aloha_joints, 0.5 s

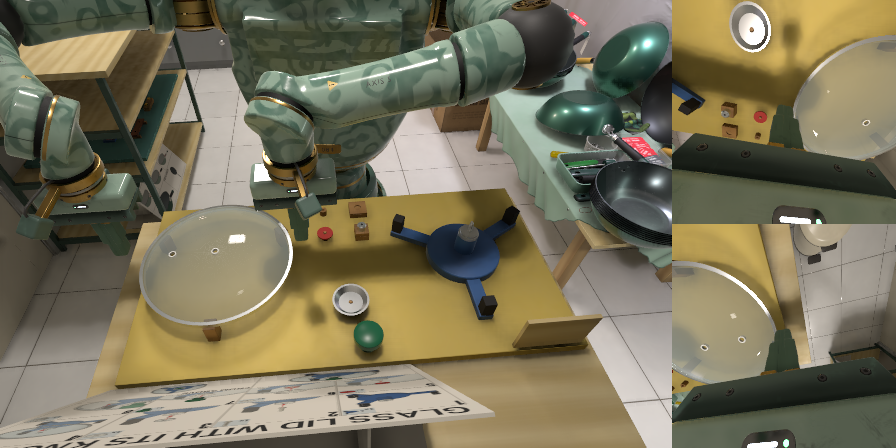R joints 114 54 -104 103 -116 100 -170, 515 -284 106, 1 0 -100, 13 -99 0, 0. L joints 113 9 -102 92 129 -96 119, 476 -16 108, -1 1 -100, 14 -99 -1, 0. Torso joints 235. Base. Camera 885 71 573, -67 -5 -74, -6 100 -2
[1.974, 0.150, -1.778, 1.608, 2.260, -1.677, 2.071, 0.00, 1.986, 0.944, -1.823, 1.805, -2.018, 1.742, -2.971, 0.00, 0.235, 0.000, 0.000, 0.000]

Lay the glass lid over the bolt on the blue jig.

[1.958, 0.142, -1.783, 1.606, 2.227, -1.660, 2.072, 0.00, 1.987, 0.945, -1.823, 1.805, -2.018, 1.742, -2.971, 0.00, 0.234, 0.000, 0.000, 0.000]
